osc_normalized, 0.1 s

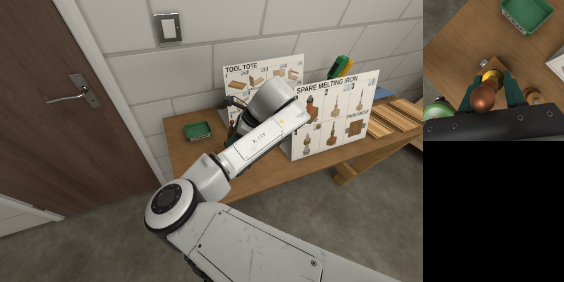R 813 -52 131, 27 31 -91, 76 -65 1, 35. Base. Head -25 50. Camera 512 163 558, 58 -27 -77, -42 -91 0

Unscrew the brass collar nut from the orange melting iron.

[0.003, -0.001, 0.000, -0.002, -0.001, 0.166, 0.56, 0.000, 0.000, 0.000, 0.000, 0.000]
